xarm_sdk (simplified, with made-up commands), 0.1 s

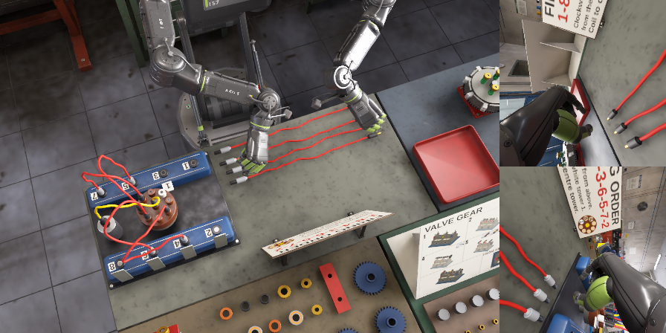R 605 -101 104, 4 -63 -77, 100 5 1, 15, tips 15 26 124, 16 67 125, 6 44 75, -10 40 66, -21 39 60. L 579 339 102, -5 62 -78, -100 -7 1, 13, tips 15 -27 124, 15 -66 125, 6 -44 74, -10 -40 66, -21 -39 59. Base. Camera 1168 -255 1458, -38 12 -92, 29 96 0
right.set_servo_cartesian([605.2, -100.8, 103.8, 179.5, 39.3, 92.7])
right.set_gripper_position(130)
right.move_thumb(14.8, 25.9, 124.1)
right.move_index(15.6, 67.3, 125.3)
right.move_middle(6.0, 43.9, 74.6)
right.move_ring(-9.9, 40.2, 66.1)
right.move_little(-21.0, 38.8, 59.9)
left.set_servo_cartesian([578.7, 339.0, 102.1, 179.4, 38.5, -86.6])
left.set_gripper_position(114)
left.move_thumb(15.3, -27.1, 124.5)
left.move_index(15.3, -66.2, 125.2)
left.move_middle(6.2, -43.9, 74.5)
left.move_ring(-9.8, -40.5, 66.0)
left.move_little(-20.9, -39.5, 59.4)
base.move(0.0, 0.0, 0.0)

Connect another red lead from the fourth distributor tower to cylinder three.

right.set_servo_cartesian([609.3, -106.3, 65.9, 179.5, 44.4, 92.7])
right.set_gripper_position(129)
right.move_thumb(15.0, 25.8, 124.1)
right.move_index(15.4, 67.4, 125.2)
right.move_middle(6.0, 43.9, 74.7)
right.move_ring(-10.0, 40.4, 65.4)
right.move_little(-20.7, 38.6, 60.0)
left.set_servo_cartesian([581.0, 347.0, 66.7, 179.2, 43.4, -86.6])
left.set_gripper_position(113)
left.move_thumb(15.4, -27.1, 124.4)
left.move_index(15.2, -66.5, 125.2)
left.move_middle(5.7, -42.9, 73.9)
left.move_ring(-9.9, -40.3, 65.5)
left.move_little(-20.6, -39.5, 59.6)
base.move(0.0, -0.1, 0.0)
